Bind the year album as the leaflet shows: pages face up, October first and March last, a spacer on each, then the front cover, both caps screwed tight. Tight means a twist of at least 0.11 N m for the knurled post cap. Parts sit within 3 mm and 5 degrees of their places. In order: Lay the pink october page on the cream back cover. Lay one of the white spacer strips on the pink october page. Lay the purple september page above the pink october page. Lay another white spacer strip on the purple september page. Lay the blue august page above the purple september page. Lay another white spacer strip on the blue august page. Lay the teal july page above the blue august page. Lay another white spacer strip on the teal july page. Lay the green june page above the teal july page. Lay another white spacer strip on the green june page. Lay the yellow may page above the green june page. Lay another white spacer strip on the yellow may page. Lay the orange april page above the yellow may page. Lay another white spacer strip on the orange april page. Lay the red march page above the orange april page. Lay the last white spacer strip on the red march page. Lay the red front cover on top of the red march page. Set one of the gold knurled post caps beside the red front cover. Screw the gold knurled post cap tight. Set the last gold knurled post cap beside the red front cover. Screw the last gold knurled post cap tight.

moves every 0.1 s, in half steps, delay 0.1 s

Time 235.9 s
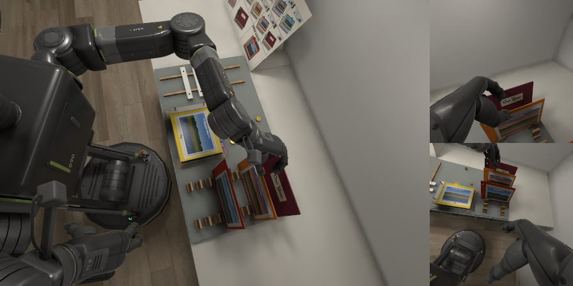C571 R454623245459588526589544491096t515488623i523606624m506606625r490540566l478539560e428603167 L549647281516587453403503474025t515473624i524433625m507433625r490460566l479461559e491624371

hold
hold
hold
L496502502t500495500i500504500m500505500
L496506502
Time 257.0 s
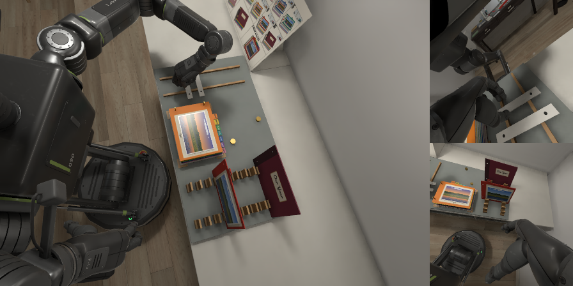C571 R454623245460588526589544491096t515488623i523606624m506606625r490540566l478539560e428603167 L488686374500600500597500526026t515473624i524433625m507433625r490460566l479461560e453638422

L500522500
L500518500
L500512500
L498506500
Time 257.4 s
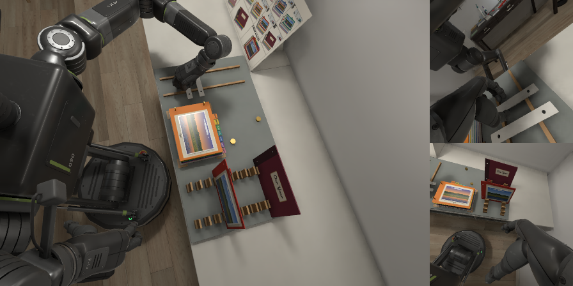C571 R454623245460588526589544491096t515488623i523606624m506606625r490540566l478539560e428603167 L488690375500600500597500526026t515473624i524433625m507433625r490460566l479461560e453639422

hold
hold
L500498498
hold
hold
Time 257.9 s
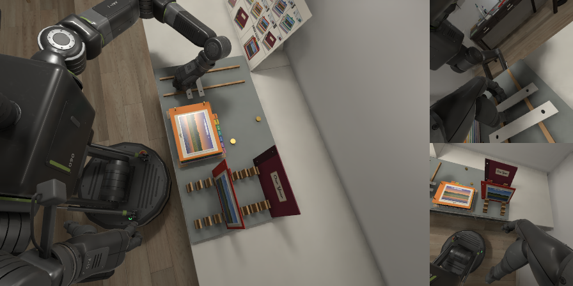C571 R454623245460588526589544491096t515488623i523606624m506606625r490540566l478539560e428603167 L488691374500600500597500526026t515473624i524433625m507433625r490460566l479461560e453639422

hold
Lt500496500i500503500m500503500
Lt500494500i500505500m500505500
Li500505500m500505500
Lt500495500i500505500m500505500
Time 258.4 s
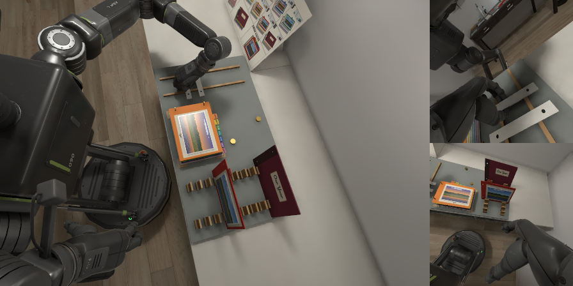C571 R454623245460588526589544491096t515488623i523606624m506606625r490540566l478539560e428603167 L488691374500600500597500526018t515470625i524437626m507436626r490460566l479461560e453639422

Lt500498499i500501499m500501499
Lt501493498i499503499m499502499r500500498l500499498
Lt501491497m499503498r500500497l501500497
Li499504499r500500497l501499497
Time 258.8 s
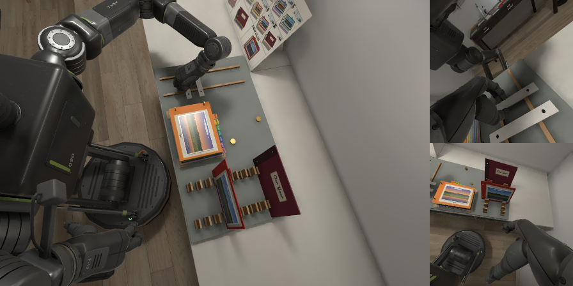C571 R454623245460588526589544491096t515488623i523606624m506606625r490540566l478539560e428603167 L488691374500600500597500526017t515469624i524437626m506437625r490460564l479461558e453639422

Lm500504499r500500497l501499497
L498494500r500500497
L498488500r500500497l500500498
L500478496500494500500
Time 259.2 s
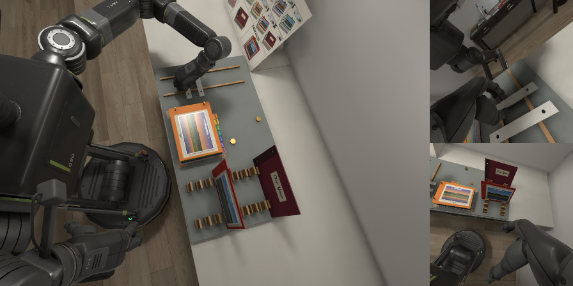C571 R454623245460588526589544491096t515488623i523606624m506606625r490540566l478539560e428603167 L488690375500600500597500526016t515468624i523437625m506437625r490460561l479460555e453639422

L502472492500488500500r500499497l500500498
L504466488500478500500e500484502
L503462482500472500500
L505462480500466500500r500499499l500499499
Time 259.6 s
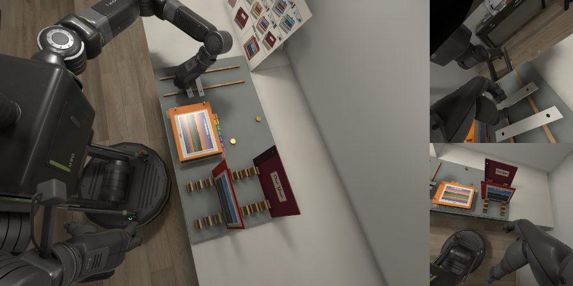C571 R454623245460588526589544491096t515488623i523606624m506606625r490540566l478539560e428602167 L489684372500600500592500539016t515468624i523438625m506437625r490459558l479460553e452636423

L505464478500462500500
L505464478500460500500
L505464476500460500500t500493498r499499499l500499499
L505470476500462500500
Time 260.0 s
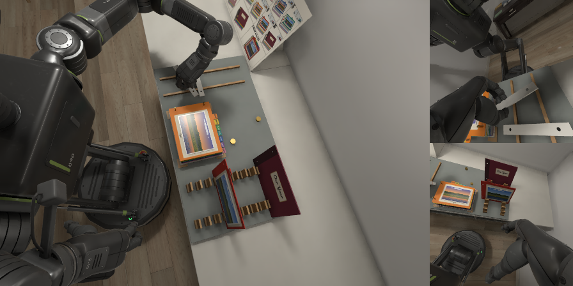C571 R454623245459588526589544491096t515488623i523606624m506606625r490540566l478539560e428603167 L490676368500600500578500562016t515469624i523438625m506437625r490458557l478459552e451635424

L505476476498462500500
L505482476498460500500
L505488478500460500500
L505494478500462500500
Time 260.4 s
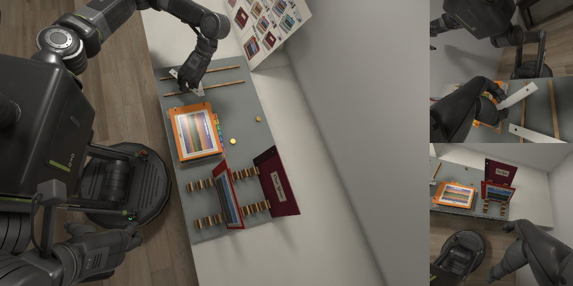C571 R454623245459588526589544491096t515488623i523606624m506606625r490540566l478539560e428603167 L491673363500600500558500582016t515469624i523438625m506437625r489458557l478458551e448634425

L507496476500460498500
L507496476500460498500
L505496476500460500500
L505498476498462500500
